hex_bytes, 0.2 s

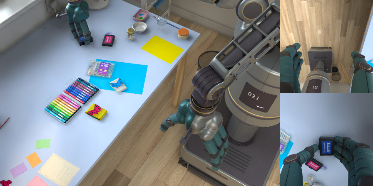R -315 1230 1370, 8 99 -11, -47 13 87, 63, tips 0 -48 231, 37 44 234, 0 44 234, -37 44 235. L 207 1019 556, 0 100 0, -83 0 56, 202, tips 0 120 232, 37 -117 234, 0 -117 234, -37 -117 234. Camera 2005, 1 79 61, 100 -1 0

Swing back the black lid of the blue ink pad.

7FF8197D58C780F809B478008008008008008008008008008008008007FF805800800800802000800800800800800800800800800800800800
